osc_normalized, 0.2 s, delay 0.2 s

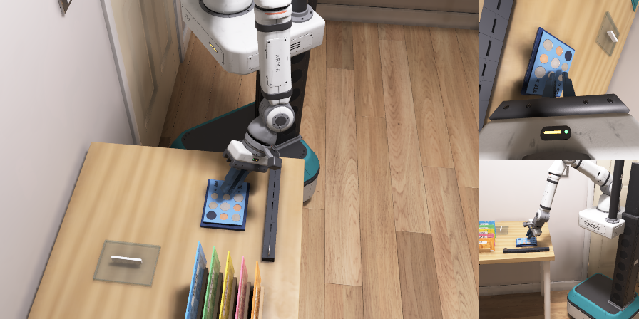R 333 483 56, 60 6 -80, 80 -12 59, 12. Base. Camera 699 1153 1123, -32 -54 -78, -86 51 0

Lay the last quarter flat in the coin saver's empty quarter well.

[-0.016, 0.139, 0.006, 0.204, 0.059, -0.056, 0.78, 0.000, 0.000, 0.000]
